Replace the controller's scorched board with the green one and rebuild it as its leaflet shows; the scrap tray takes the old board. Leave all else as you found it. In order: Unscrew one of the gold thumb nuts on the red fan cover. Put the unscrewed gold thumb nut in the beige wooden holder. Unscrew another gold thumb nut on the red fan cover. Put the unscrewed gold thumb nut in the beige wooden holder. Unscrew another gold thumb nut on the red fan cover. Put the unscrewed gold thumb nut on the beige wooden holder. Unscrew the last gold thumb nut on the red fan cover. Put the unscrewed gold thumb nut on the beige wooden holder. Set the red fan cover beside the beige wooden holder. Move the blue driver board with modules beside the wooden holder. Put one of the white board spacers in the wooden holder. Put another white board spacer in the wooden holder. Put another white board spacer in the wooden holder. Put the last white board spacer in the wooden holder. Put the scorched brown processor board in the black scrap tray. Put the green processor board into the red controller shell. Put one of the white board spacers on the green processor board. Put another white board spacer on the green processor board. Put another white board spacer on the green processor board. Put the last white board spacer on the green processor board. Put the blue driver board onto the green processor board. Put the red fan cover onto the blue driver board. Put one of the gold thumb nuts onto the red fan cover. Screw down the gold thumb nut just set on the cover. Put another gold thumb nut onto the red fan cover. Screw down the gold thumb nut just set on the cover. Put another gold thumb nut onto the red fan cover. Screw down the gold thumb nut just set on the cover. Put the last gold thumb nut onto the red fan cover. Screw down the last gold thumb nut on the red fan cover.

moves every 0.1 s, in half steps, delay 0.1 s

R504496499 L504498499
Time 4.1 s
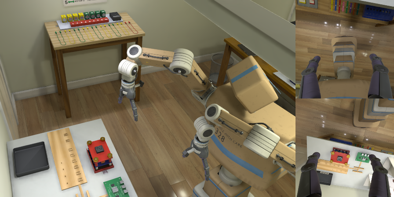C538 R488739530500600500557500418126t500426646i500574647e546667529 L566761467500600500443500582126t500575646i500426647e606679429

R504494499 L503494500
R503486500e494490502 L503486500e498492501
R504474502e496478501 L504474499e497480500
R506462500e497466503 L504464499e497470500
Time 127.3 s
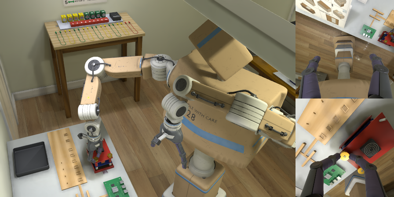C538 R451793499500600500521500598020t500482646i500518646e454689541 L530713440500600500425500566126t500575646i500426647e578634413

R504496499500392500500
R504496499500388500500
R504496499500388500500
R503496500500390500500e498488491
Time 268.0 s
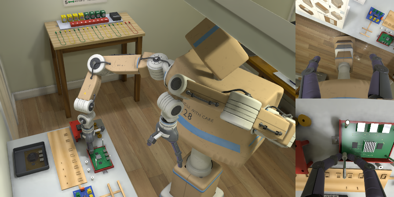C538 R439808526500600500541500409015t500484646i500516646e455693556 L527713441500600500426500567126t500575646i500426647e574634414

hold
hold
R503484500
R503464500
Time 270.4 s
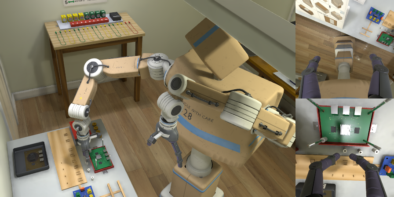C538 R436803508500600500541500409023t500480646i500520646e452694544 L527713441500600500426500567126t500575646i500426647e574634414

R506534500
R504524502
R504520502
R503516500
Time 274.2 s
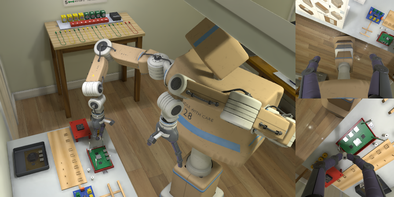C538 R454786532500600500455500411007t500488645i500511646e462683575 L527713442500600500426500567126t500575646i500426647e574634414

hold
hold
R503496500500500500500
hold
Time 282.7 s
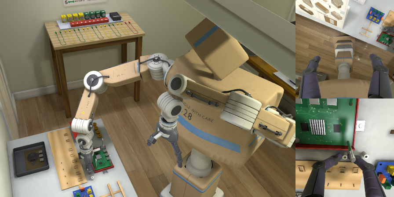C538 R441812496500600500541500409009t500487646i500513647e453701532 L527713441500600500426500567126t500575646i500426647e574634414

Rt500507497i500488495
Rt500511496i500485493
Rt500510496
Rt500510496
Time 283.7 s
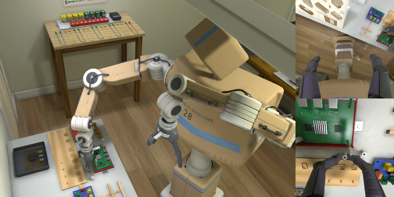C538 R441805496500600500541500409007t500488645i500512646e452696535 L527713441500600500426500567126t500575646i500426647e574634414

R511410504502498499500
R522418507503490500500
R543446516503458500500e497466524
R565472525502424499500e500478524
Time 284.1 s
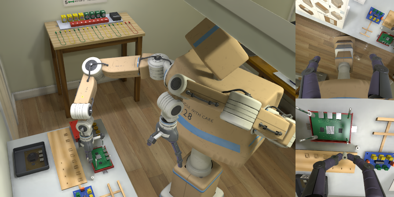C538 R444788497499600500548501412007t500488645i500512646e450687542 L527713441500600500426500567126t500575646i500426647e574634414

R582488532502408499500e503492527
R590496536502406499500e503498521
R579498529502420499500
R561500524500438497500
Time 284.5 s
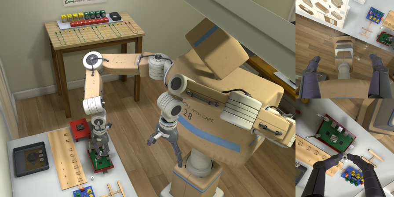C538 R461786504499600500592501461007t500488645i500512646e451686547 L527713441500600500426500567126t500575646i500426647e574634414

R536500514499464498500
hold
hold
hold
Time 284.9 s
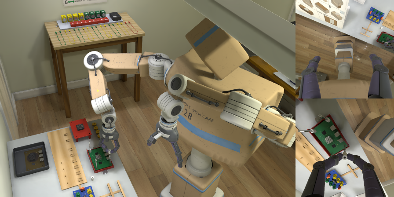C538 R467786507500600499598500482007t500488645i500512646e451686548 L527713441500600500426500567126t500575646i500426647e574634414

R504498499502502499500
R504504499
R503506497
R503506497
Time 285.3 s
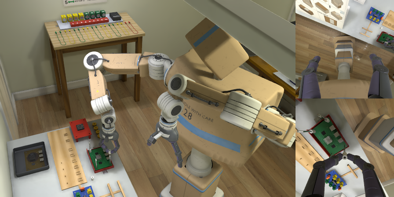C538 R467787506500600500598500481007t500488645i500512646e451687547 L527713441500600500426500567126t500575646i500426647e574634414

R504508499
R503508500
R503506500
R503506500
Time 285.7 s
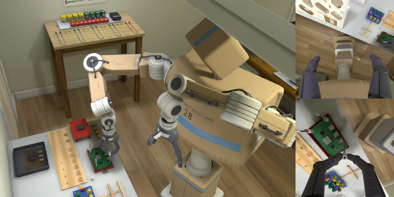C538 R467790506500600500598500481007t500488645i500512646e451688546 L527713441500600500426500567126t500575646i500426647e574634414

R503508500
R503508500
R503506500
R503506500
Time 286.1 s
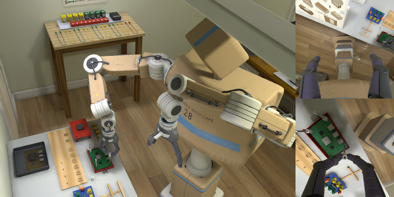C538 R467792506500600500598500481007t500488645i500512646e451689546 L527713441500600500426500567126t500575646i500426647e574634414

R503506500
R503508500
R503506500
hold
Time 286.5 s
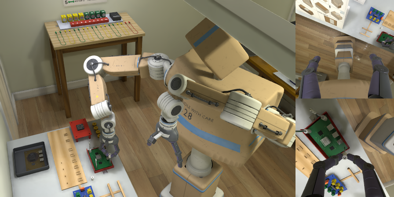C538 R467794506500600500598500481007t500488645i500512646e452691545 L527713441500600500426500567126t500575646i500426647e574634414

hold
hold
R503508500
R503520500
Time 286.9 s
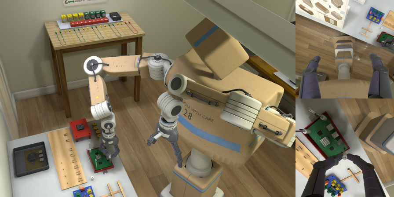C538 R467795506500600500598500481007t500488645i500512646e452691545 L527713441500600500426500567126t500575646i500426647e574634414

R503524500
R504524502
R503524500
R503524500
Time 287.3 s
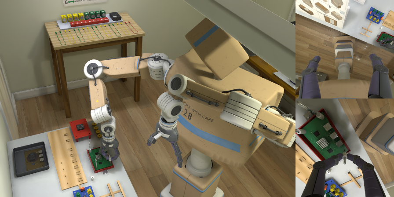C538 R467801506500600500598500481007t500488645i500512646e452695543 L527713441500600500426500567126t500575646i500426647e574634414

R503524500
R503522500
R504518502
R503512500
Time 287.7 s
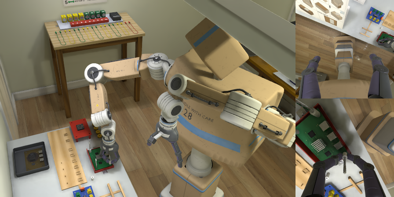C538 R467807506500600500598500481007t500488645i500512646e453698542 L527713441500600500426500567126t500575646i500426647e574634414

R503504500e498498489
R503500500e498498491
hold
hold
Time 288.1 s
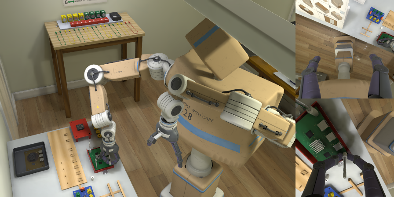C538 R467808506500600500598500481007t500488645i500511646e453698541 L527713441500600500426500567126t500575646i500426647e574634414

Rt500507497i500490496
Rt500503499i500496499
Rt500499500i500501500
Rt500497500i500503500
Rt500495500i500505500
Rt500493500i500507500
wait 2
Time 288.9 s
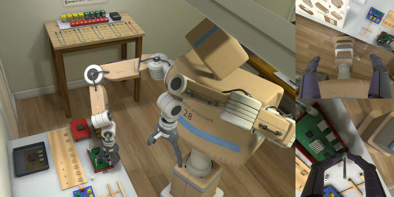C538 R467808506500600500598500481020t500481645i500518646e453698541 L527713441500600500426500567126t500575646i500426647e574634414

R503492500
R503474500
R503454500t500500501
R503434500
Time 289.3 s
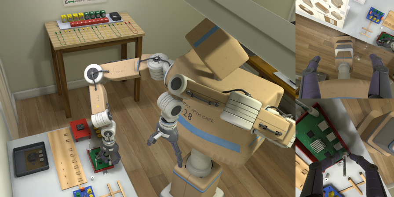C538 R467805506500600500598500481024t500479645i500520646e452695543 L527713441500600500426500567126t500575646i500426647e574634414

R503422500
R499422496503504500500
R492432488503510500500
R474454470502536499500
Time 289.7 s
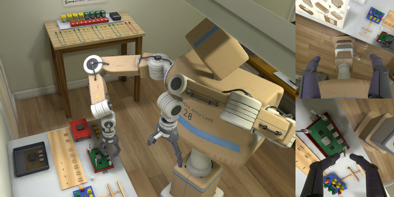C538 R467789505500600500598500479024t500479646i500520646e451687546 L527713441500600500426500567126t500575646i500426647e574634414

R456478450502566499500
R443492435500584500500e494494444
R438498429501590502500
R442502434501586502500
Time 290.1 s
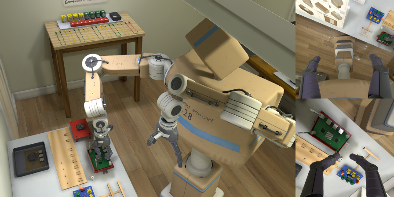C538 R456785494501600500576500435024t500479646i500520646e450686536 L527713441500600500426500567126t500575646i500426647e574634414

R455510446500574500500
R474534467498544501500
R491560487
R499566498
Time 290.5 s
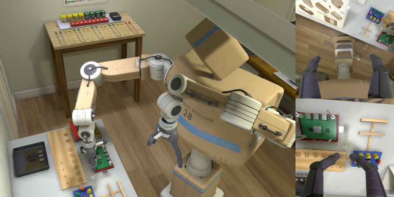C538 R447791484502600501540500409024t500479646i500520646e451692527 L527713441500600500426500567126t500575646i500426647e574634414

R501558502
R504532502
R504508502
hold
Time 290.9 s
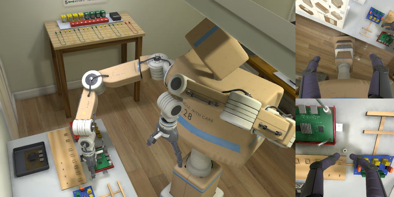C538 R447802484501600500541500409024t500479646i500520646e453697525 L527713441500600500426500567126t500575646i500426647e574634414

hold
R507516502500500503500
R508532503
R505532503
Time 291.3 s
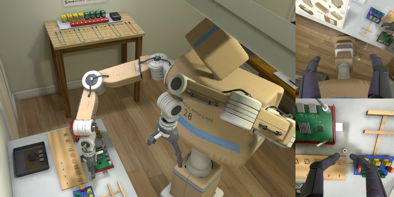C538 R448805484500600500541500409024t500479646i500520646e453699524 L527713441500600500426500567126t500575646i500426647e574634414

R504524502
R503520500498500501500
R503518503
R503508500
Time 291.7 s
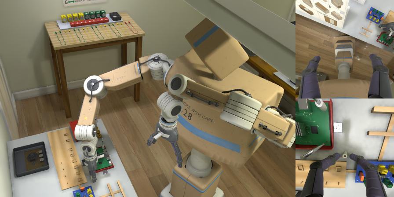C538 R448811484500600500541500409024t500479646i500520646e455703523 L527713441500600500426500567126t500575646i500426647e574634414

hold
hold
hold
Rt500506500i500496501
hold
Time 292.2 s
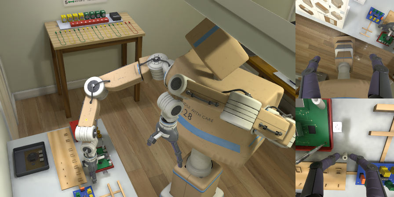C538 R448812484500600500541500409023t500481646i500520646e455703523 L527713441500600500426500567126t500575646i500426647e574634414

Rt500506499i500495500
Rt500506500i500494500
Rt500505500i500494500
Rt500505500i500494500
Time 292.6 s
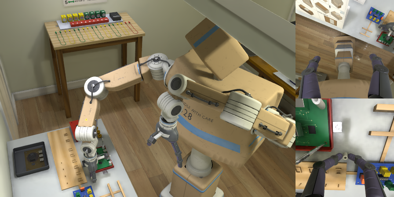C538 R448812484500600500541500409010t500488647i500515647e455703523 L527713441500600500426500567126t500575646i500426647e574634414

Rt500502498i500495497
Rt500506496i500489494
Rt500510495i500483492
Rt500511495i500485493
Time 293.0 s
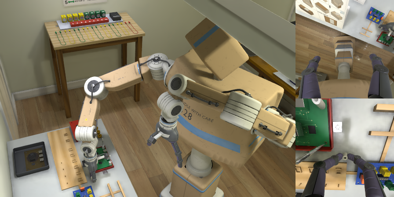C538 R448812484500600500541500409008t500488646i500513646e455703523 L527713441500600500426500567126t500575646i500426647e574634414

Rt500509496i500488495
Rt500505498i500493498
Rt500504498i500495498
Rt500504499i500494498
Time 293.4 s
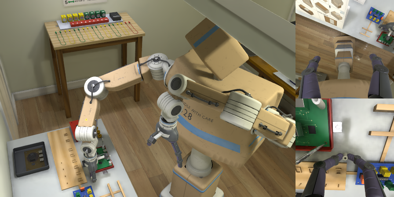C538 R448812484500600500541500409008t500488645i500513646e455703523 L527713441500600500426500567126t500575646i500426647e574634414

hold
Rt500502499i500497499
Rt500500499i500499500
Rt500498500i500502500
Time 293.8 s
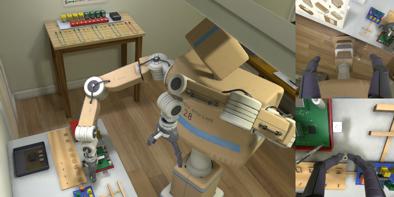C538 R448812484500600500541500409010t500488646i500514647e455703523 L527713441500600500426500567126t500575646i500426647e574634414

Rt500496500i500504500
Rt500496500i500504500
hold
Rt500498500
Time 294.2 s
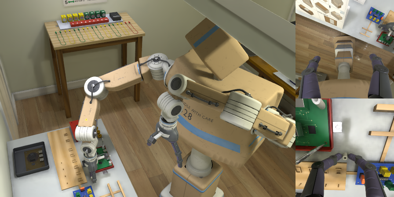C538 R448812484500600500541500409018t500483646i500518647e455703523 L527713441500600500426500567126t500575646i500426647e574634414

Rt500498500
R503498500500486500500
R503498500500462500500e499492487
R503496500500460500500
R503494500500478500500
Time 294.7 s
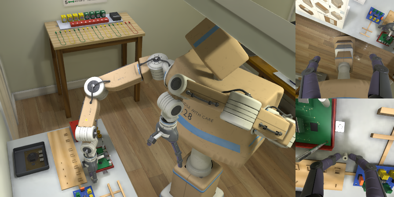C538 R448812484500600500556500417020t500481646i500518647e455702522 L527713441500600500426500567126t500575646i500426647e574634414

hold
hold
Rt500504501i500495500
R502496499
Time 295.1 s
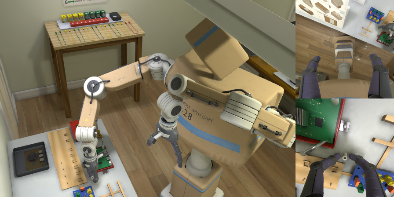C538 R448812484500600500560500420019t500482646i500518647e455701522 L527713441500600500426500567126t500575646i500426647e574634414

Rt500504500i500495500
Rt500506500i500494500
Rt500506500i500494500
Rt500501500i500498500
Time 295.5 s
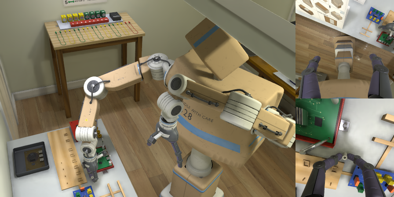C538 R448812484500600500560500420009t500487647i500513648e455701521 L527713441500600500426500567126t500575646i500426647e574634414

Rt500504497i500492496
Rt500508495i500486493
Rt500511495i500483492
Ri500485493
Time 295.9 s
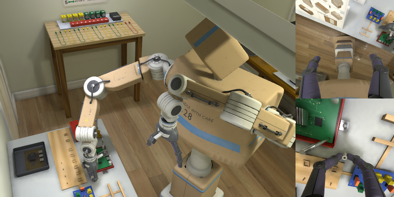C538 R448812484500600500560500420007t500488646i500511646e455701521 L527713441500600500426500567126t500575646i500426647e574634414

Ri500485493
hold
R503494500
R503478500
R501458502
R503434500
R504418502
